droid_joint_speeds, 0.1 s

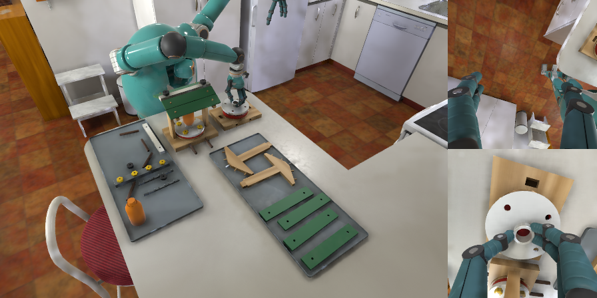R joints 128 25 -105 88 -59 65 -99, 419 73 86, 1 0 -100, 100 -7 1, 24, tips 0 -20 144, 12 20 146, -12 22 146. L joints 16 128 8 78 -54 108 -90, 336 518 340, 0 0 -100, 0 -100 0, 126, tips 0 75 145, 12 -74 147, -12 -74 147. Torso joints 471. Base. Camera 1116 -854 874, -46 56 -69, 77 64 0

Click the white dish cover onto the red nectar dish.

[-0.06, -0.06, -0.04, 0.01, -0.07, -0.09, 0.06, 0.93, 0.000, 0.000, 0.000, 0.000, 0.000, 0.000, 0.000, 0.000, 0.000, -0.01, 0.01, 0.00, 0.00, 0.00, 0.00, 0.00, 0.00, 0.000, 0.000, 0.000, 0.000, 0.000, 0.000, 0.000, 0.000, 0.000, 0.000, 0.000, 0.000, 0.00]
